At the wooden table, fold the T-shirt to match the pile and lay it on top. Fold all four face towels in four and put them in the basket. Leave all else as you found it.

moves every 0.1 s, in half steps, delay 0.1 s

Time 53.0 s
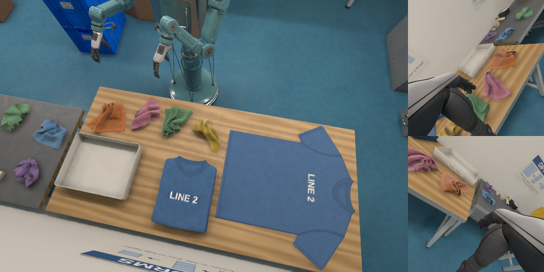C568 R344767494500600500454500411096t515488623i521606624m504606625e376742581 L444740446500600500546500589096t515512623i521394624m504394625e501745484

hold
B500502500
B502506501
B504511503
B505517504
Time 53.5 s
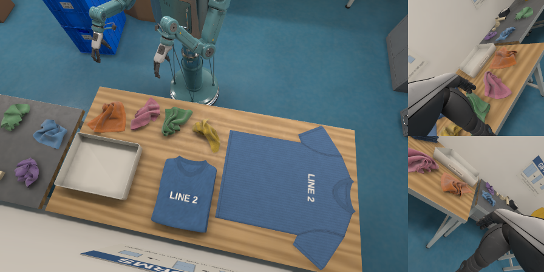C568 R346767493500600500454500411096t515488623i521606624m504606625e377742580 L445740445500600500546500589096t515512623i521394624m504394625e502745483

B507523505
B509528506
B510533507
B511538508
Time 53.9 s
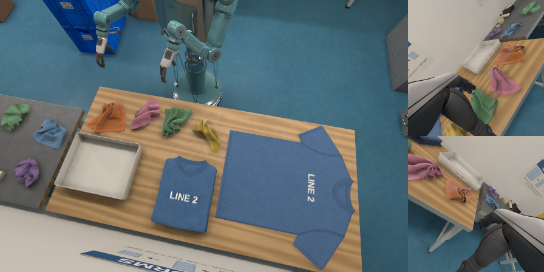C568 R355767483500600500456500410096t515488623i521606624m504606625e383742572 L455740437500600500544500590096t515512623i521394624m504394625e510745476

B513543509
B514548510
B515552511
B516555512
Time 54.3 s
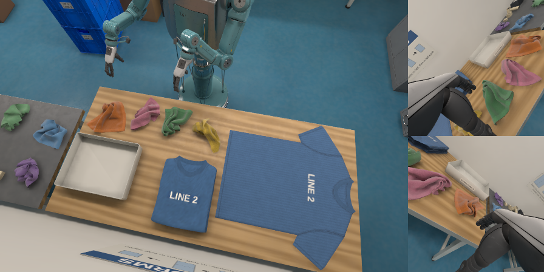C568 R372767465500600500458500409096t515488623i521606624m504606625e397742556 L473740422500600500542500591096t515512623i521394624m504394625e526745464

B518558513
B519561514
B519564514
B519566514
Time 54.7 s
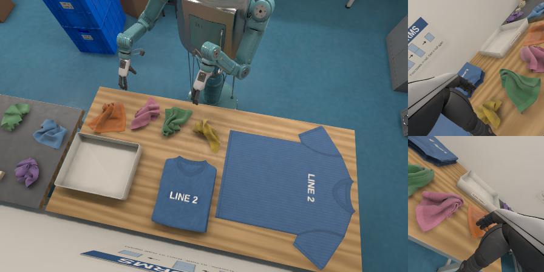C568 R395767442500600500462500408096t515488623i521606624m504606625e416742534 L498740403500600500538500593096t515512623i521394624m504394625e549745448

B520568514
B520569515
B520570515
B521570515
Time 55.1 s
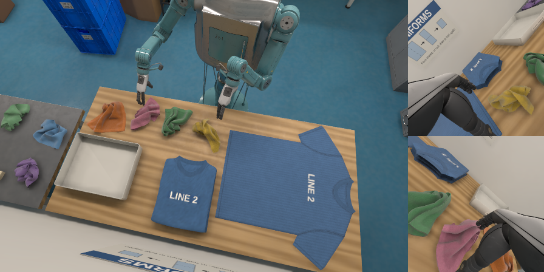C568 R423767417500600500466500406096t515488623i521606624m504606625e439742510 L528740383500600500534500594096t515512623i521394624m504394625e576745430

B521570515
B520569515
B520567515
B519566515
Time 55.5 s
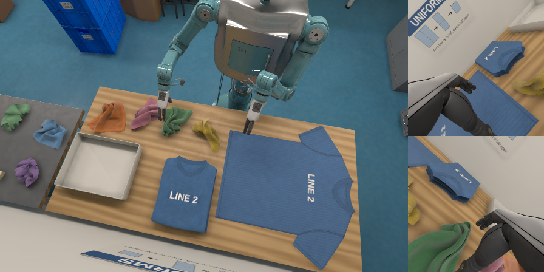C568 R452767393500600500471500404096t515488623i521606624m504606625e464742487 L559740364500600500529500596096t515512623i521394624m504394625e605745413

B519564514
B518562513
B517559512
B516555512
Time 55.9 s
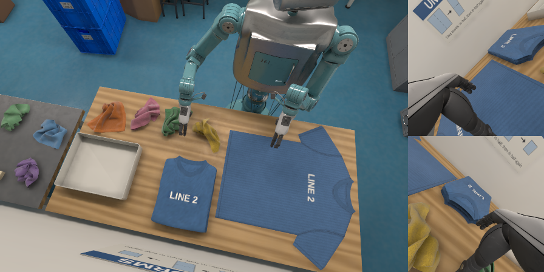C568 R480767372500600500475500403096t515488623i521606624m504606625e489742466 L588740348500600500525500597096t515512623i521394624m504394625e632745398

B516551511
B515547511
B513543510
B511539508
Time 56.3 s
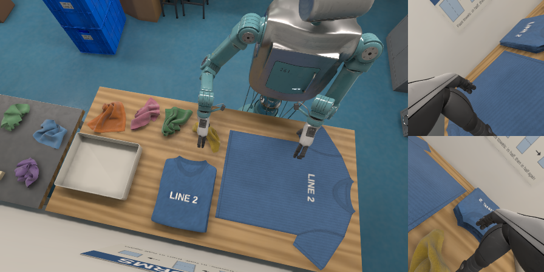C568 R503767356500600500478500402096t515488623i521606624m504606625e509742450 L611740336500600500522500598096t515512623i521394624m504394625e655745387

B510534507
B509528506
B507523505
B505518504
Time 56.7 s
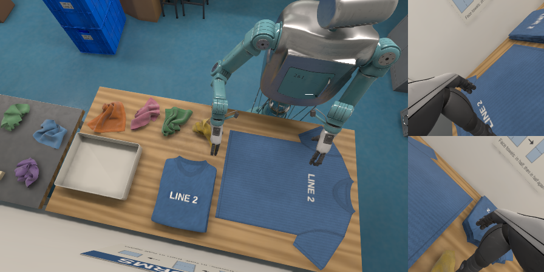C568 R518767347500600500480500402096t515488623i521606624m504606625e523742440 L626740328500600500520500598096t515512623i521394624m504394625e670745380

B504512503
B502506501
hold
hold
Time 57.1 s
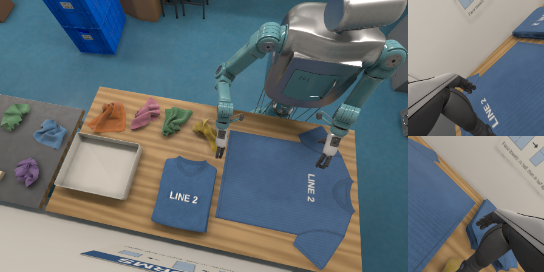C568 R522767344500600500481500402096t515488623i521606624m504606625e528742436 L631740326500600500519500598096t515512623i521394624m504394625e676745378

hold
hold
hold
hold
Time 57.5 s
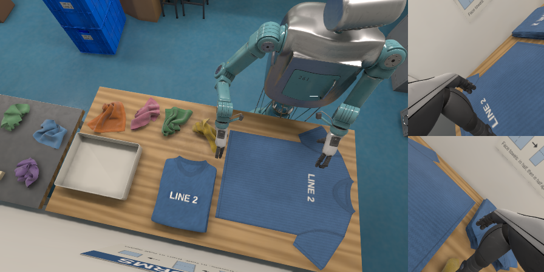C568 R522767344500600500481500402096t515488623i521606624m504606625e528742436 L631740326500600500519500598096t515512623i521394624m504394625e675745378

R502500487 L509506486
R503502473t500507502i500496501m500498500 L520514469t500494502i500504501m500502500e530498486
R504502458t500502501i500498501 L531522449t500498501i500502501e556492473
R504502448t500505501i500497501m500497500 L538526435t500495501i500503501m500503500e572486463
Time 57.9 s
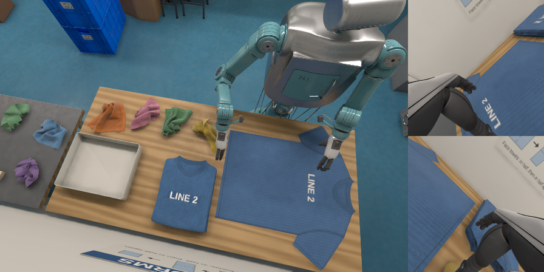C568 R523768341500600500481500402096t515491624i521603625m504605625e528742434 L634742322500600500520500598096t515510624i521397625m504395625e678745377

R503502442t500519503i500488503m500491500 L543528430t500481504i500512503m500509501e577480464
R505504442t500505500i500494500m500495500 L546530432t500495500i500506500m500505500e564482473
R505504442m500495500 L545530430m500505500e546486485
R505504442t500494498i500502498m500495500 L543530430i500498498m500504499
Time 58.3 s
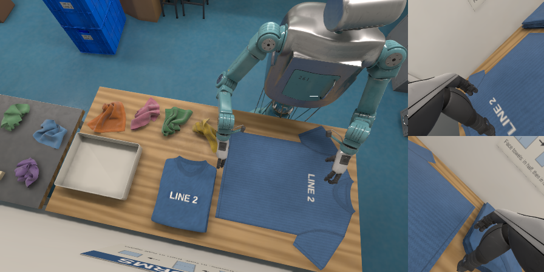C568 R524768328500600500481500402079t515502626i521594627m504599625e529742422 L643749308500600500519499598080t515498626i521406627m504402626e693742370

R505504442t500500499i500498499 L543528430t500500499i500502499m500504500
R505504442t500504500i500495500m500495500 L544530432t500496500i500505500m500505500
R505502442i500494500m500495500 L544530432t500494500i500506500m500505500
R505502442t500504500i500494500m500495500 L543530430t500495500i500506500m500505500
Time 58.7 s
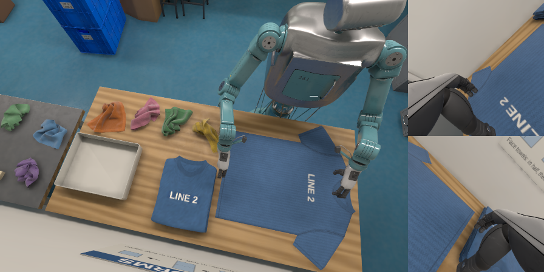C568 R525769316500600500481500402078t515500625i521593625m504593625e532740411 L652755293500600501519499598078t515500624i521407625m504406625e698739367

R505504442t500504500i500495500m500495500 L543530430t500495500i500506500m500505500
R503504442t500504500i500494500m500495500 L543530430t500495500i500506500m500505500
R505502442t500504500i500495500m500495500 L544530432t500495500i500505500m500505500
R505502442t500506500i500494500m500495500 L544528432t500496500i500505500m500505500
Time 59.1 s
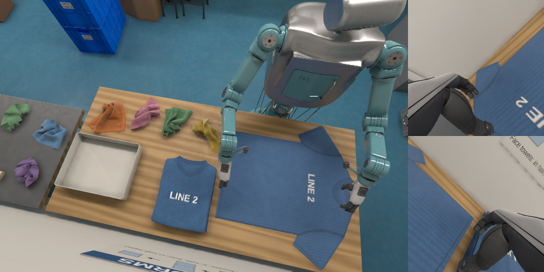C568 R525770304500600501481501402067t515505625i521586625m504587625e535736399 L661761278500600501519499598065t515494624i521415625m504412625e700735363

R505504442t500504500i500495500m500495500 L543528430t500496500i500505500m500505500
R505504442t500506500i500495500m500495500 L542530433t500496500i500505500m500505500
R504504448i500496500m500495500 L537528438t500496500i500504500m500505500
R504502456t500504500i500496500m500495500 L532522447t500496500i500504500m500505500
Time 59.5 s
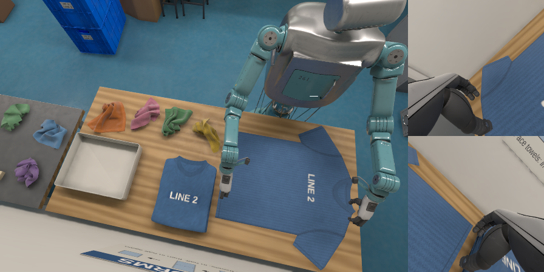C568 R527771291500600501481501402055t515510625i521580625m504581625e539729387 L671768264500600501519499598055t515490624i521420625m504418625e699729356

R502500467t500504500 L524516458t500496500m500504500
R502500477t500504500 L517512472t500496500
R502500487t500502500i500498500 L507506486t500493500i500505500m500502500
Rt501510499i500493499m500496499 L501502496t501485498i500510499m500505499
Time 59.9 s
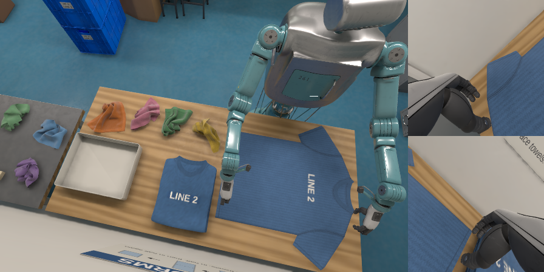C568 R527771285500600500481500402047t515515625i521577625m504577625e542723380 L676771256500600500519500598047t515485624i521423625m504423625e697722350

Rt500502500i500499500m500499500 Lt500498500i500501500m500501500
Ri500502500m500501500 Lt500503500i500496500m500499500
Lt499507501
Rm500501500
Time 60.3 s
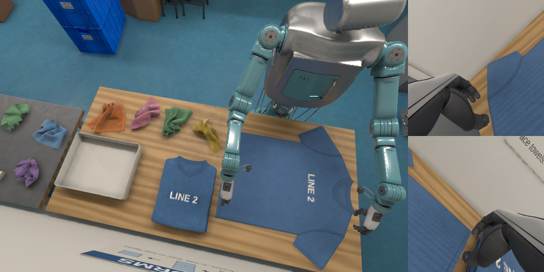C568 R527771285500600500481500402043t515518624i521575625m504576625e542723380 L676771256500600500519500598041t515481624i521426625m504424625e696721349

R500506500 L500506500
R500520500e502522500 L500520500e498522500
R500538500e502544498 L500538500e498544498
R500554500e502556498 L500554500502500500500e498558498
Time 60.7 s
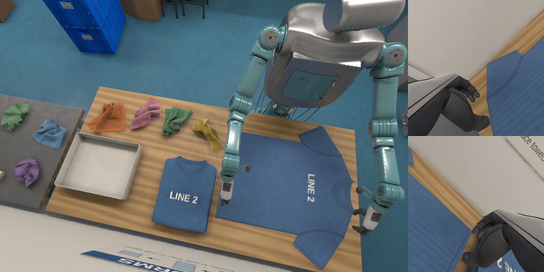C568 R527774285500600500481500402044t515517625i521576625m504577625e542724380 L676774256500600500519500598044t515483625i521424625m504423625e696723349

R500552498e502554498 L500552498e498556498
R500546500e500552498 L500546500e500554500
R500538500e498552498 L500538500e502554500
R498536500e496552499 L500534500e504554499
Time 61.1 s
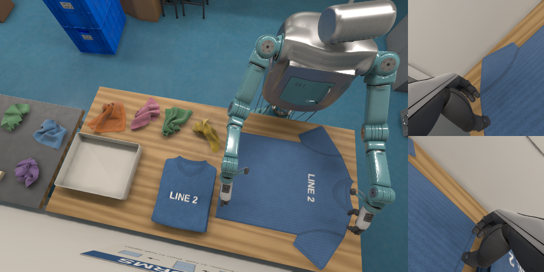C568 R527785285500600500481500402044t515517625i521576625m504577625e542736379 L675785256500600500519500598044t515483625i521424625m504423625e696734349

R500526500e496552499 L500524500e506554499
R500508500e498532500 Le504534499
hold
hold
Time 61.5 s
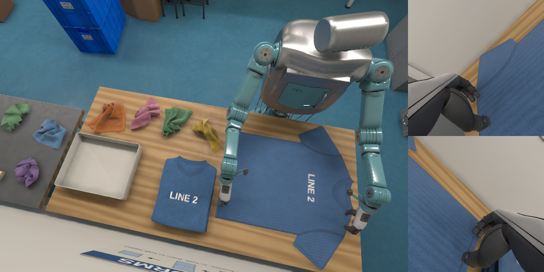C568 R527789284500600500480500402044t515517625i521576625m504577625e542746380 L675789255500600500519500598044t515483625i521424625m504423625e696745349

hold
L500502500500500500500
L500502500
R500502500 L500504500
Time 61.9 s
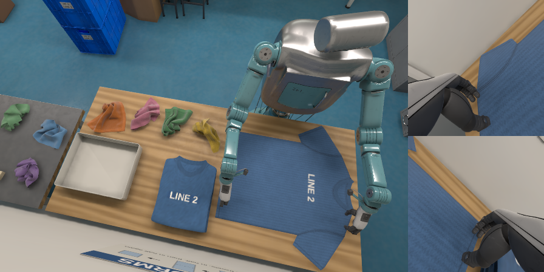C568 R527789285500600500481500402044t515517625i521576625m504577625e542746379 L676788256500600500519500598044t515483625i521424625m504423625e696744349

R500506500 L500506500
R500510500 L500510500
R500512500 L500512500
R502512500 L498512500
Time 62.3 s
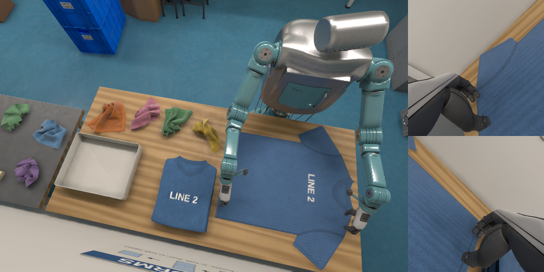C568 R527790285500600500481500402044t515517625i521576625m504577625e542746379 L676790256500600500519500598044t515483625i521424625m504423625e696744349

R502512500 L498512500
R500512500 L500512500
R500512500 L500512500
R500512500 L498512500
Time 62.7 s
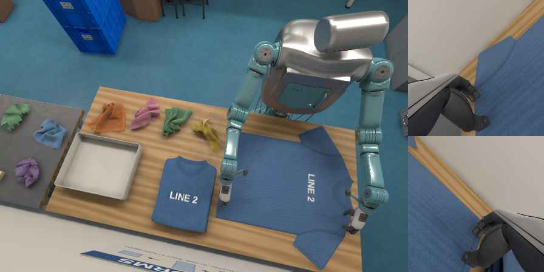C568 R527792284500600500481500402044t515517625i521576625m504577625e542746379 L676792256500600500519500598044t515483625i521424625m504423625e696745349

R500512500 L498512500
R500512500 L500512500
R502512500 L500512498498500500500
R502512500 L498512498
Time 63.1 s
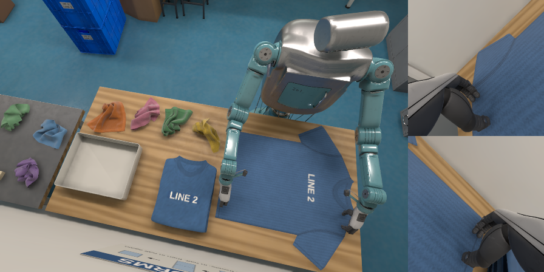C568 R527795285500600500481500402044t515517625i521576625m504577625e543746379 L675795256500600500519500598044t515483625i521424625m504423625e695745349

R500512500 L498512500
R500510498 L500512500
R500510500 L500510500
R500500500 L500500500
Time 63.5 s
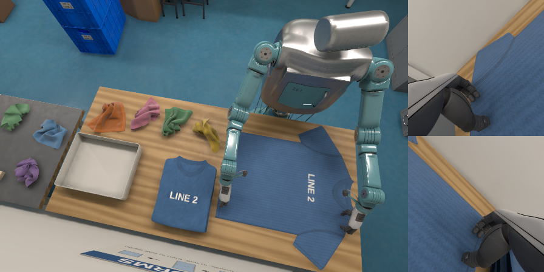C568 R527796284500600500481500402045t515517625i521576625m504576625e543746379 L675796255500600499519501598044t515483625i521424625m504423625e695745349

hold
hold
hold
hold
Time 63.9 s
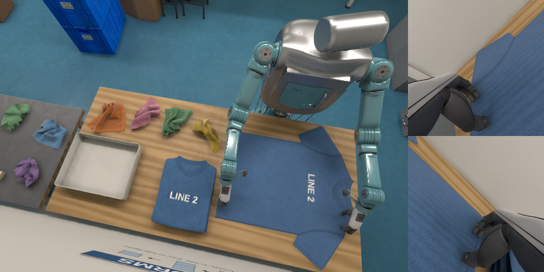C568 R527796284500600500481500402044t515517625i521576625m504576625e543746379 L675796255500600499519500598044t515483625i521424625m504423625e695745350

hold
R500502500 L500502500
R500504500 L500504500
R500506500500498500500 L500508500t501501499
L500510500
R498508500500500500500
Lt501500500
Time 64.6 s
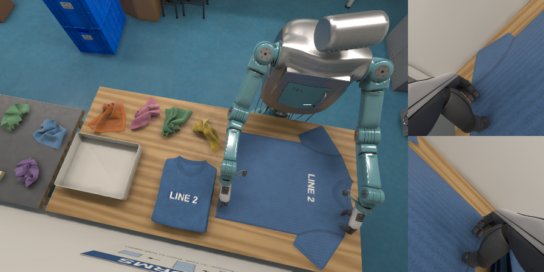C568 R527796284500600500481500402044t515517625i521576625m504576625e543746379 L675797255500600499519501598045t515484624i521424625m504424625e695745349

Rt500504499i500499500 Lt501496500i500502500m500501500
R500508500t500513498i500493499m500497499 Lt501484498i500510499m500505499
Rt501520496i500488498m500494499 Lt502472494i500517497m500509498
Rt501522496i500487498m500493499 Lt502471493i499519496m500510498
Rt502525492i499484496m500490498 L500508502t502478493i499516496m500510498
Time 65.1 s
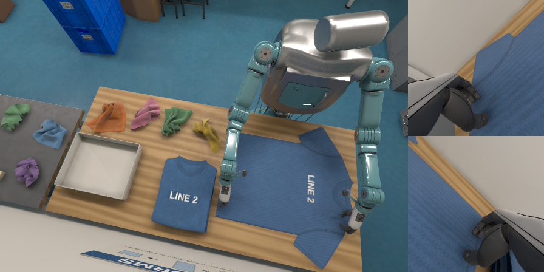C568 R527797284500600500481500402032t516526623i521571624m504574624e543746379 L675797255500600499519501598027t516472622i521432624m504428624e695745349

R500506502t501513496i500490498m500493499 Lt500493499i500507499m500506500
R500506502t500502500i500496500m500496500 L500506502t500503502i500502500
R500506500t499494503i500500501m500499501 L500508502t499505503i500501501m500501502
R500508500t499493504i500502502m500500502 L500510502t499506503i500500501
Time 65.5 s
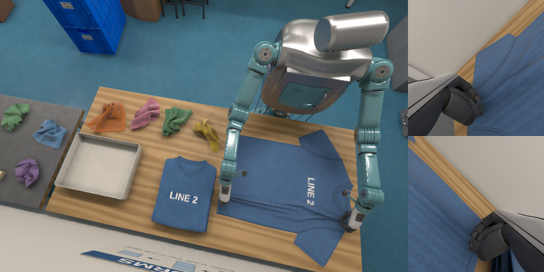C568 R527797284500600499481499402005t517542620i521560623m504564623e543746379 L675797255500600499519501598005t517459620i521441623m504437623e695745350

Rt499493503 Lt499506502i500499501
Rt499494502i500503501 Lt499505502
Rt499495502i500502501m500500501 Li500498501
Rt499495502i500503501 Lt500504502i500497501
Rt499492502i500505501m500503501 Lt500507502i501494502m500496501
R500510502t499488502i500507501m500506501 Lt500511502i501491502m500493501
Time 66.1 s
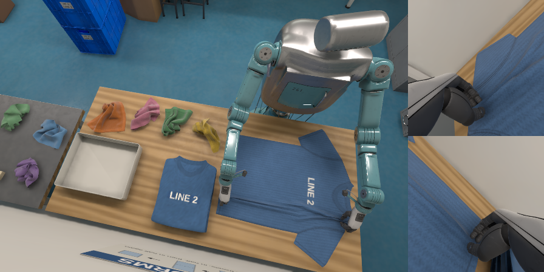C568 R527797284500600499481499402011t516537622i521562624m504563624e543746379 L675797255500600498519502598010t516464623i521440624m504438624e695745350

Rt499487502i500508501m500506501 L500510502t499512501i500490501m500492501
R500510502t499487502i501507501m500506501 Lt499512501i500490501m500493501
Rt499488502i501506501m500505501 Lt500511501i500492501
Rt500489501 Lt500509501i500494501m499497501
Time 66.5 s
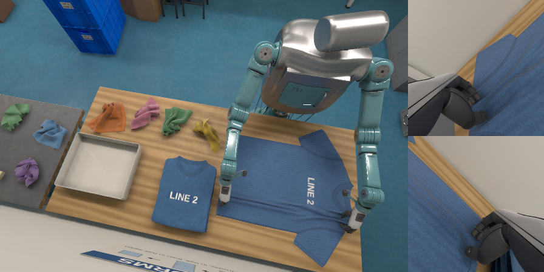C568 R527796284500600499481499402026t515527624i521569625m504569625e543746379 L675797255500600499519501598027t515473624i521432625m504430625e695745350

R500510502t500491501i500504501m499503501 Lt500508501
Rt500502500i500499500m499500500 L500510502t500498500i500501500m499500500
Rt501512498i500493498m500497499 Lt501485498i500509498m500504499
R500510502t502523495i500487497m500493498 Lt503473492i500517495m501508497
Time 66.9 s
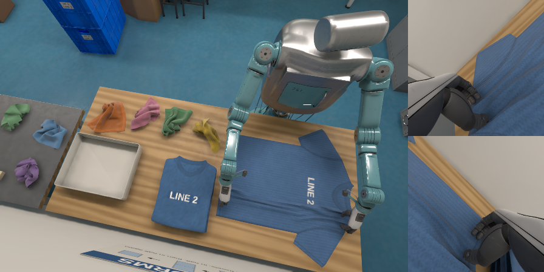C568 R527796284500600499481499402033t515523624i521571626m504571625e543746379 L675797255500600499519501598033t515477624i521430625m504429625e695745349

Rt503530491i499482495m501490497 Lt504467488i499521493m501511496
Rt504531486i499481493m500489496 Lt504472487i499519493m501511496
Rt502519491i499486495m500492498 Lt502483493i499513496m500507499
Rt501510496i500490497m500496500 L502506502t502487495i500510497m500504500
